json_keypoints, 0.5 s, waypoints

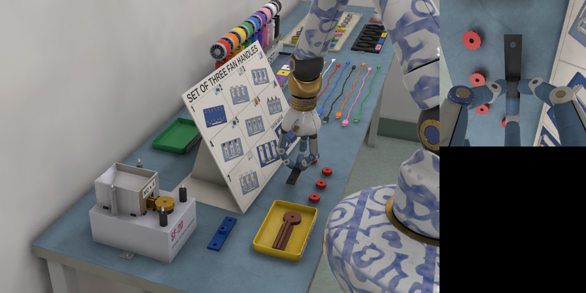R 361 -279 62, 0 0 -100, 87 -50 0, 13, tips 0 -15 146, 13 8 146, -12 7 146. Base. Camera 122 797 714, 33 -81 -49, -92 -38 0
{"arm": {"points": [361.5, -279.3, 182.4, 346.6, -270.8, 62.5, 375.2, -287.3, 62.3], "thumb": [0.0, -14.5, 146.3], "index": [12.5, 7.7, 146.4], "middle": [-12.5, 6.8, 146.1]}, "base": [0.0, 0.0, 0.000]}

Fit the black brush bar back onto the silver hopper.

{"arm": {"points": [369.7, -263.1, 320.5, 360.5, -257.9, 200.5, 377.9, -268.0, 200.4], "thumb": [0.0, -7.9, 143.2], "index": [4.2, 2.1, 141.6], "middle": [-4.9, 2.6, 142.2]}}
